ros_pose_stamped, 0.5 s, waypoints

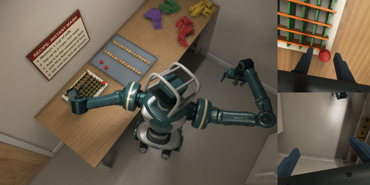R 313 -365 1161, 0 0 -100, 0 100 0, 110. L -2 618 892, -1 1 -100, -37 -93 0, 46. Base. Camera -414 -3 2379, 38 14 -91, 27 -96 -3
right_pose: {position: {x: 0.3128, y: -0.3648, z: 1.1606}, orientation: {x: 0.000, y: 1.000, z: 0.000, w: 0.000}}
right_gripper: {position: 0.1100}
left_pose: {position: {x: -0.0017, y: 0.6180, z: 0.8921}, orientation: {x: -0.982, y: 0.189, z: 0.005, w: 0.003}}
left_gripper: {position: 0.0456}
base: {forward: 0.0000, left: 0.0000, turn_left: 0.000}

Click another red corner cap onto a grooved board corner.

right_pose: {position: {x: 0.3132, y: -0.3644, z: 1.1608}, orientation: {x: 0.000, y: 1.000, z: 0.000, w: 0.000}}
left_pose: {position: {x: 0.1939, y: 0.5940, z: 0.8931}, orientation: {x: -0.983, y: 0.185, z: 0.002, w: 0.001}}
base: {forward: 0.0001, left: 0.0000, turn_left: 0.000}
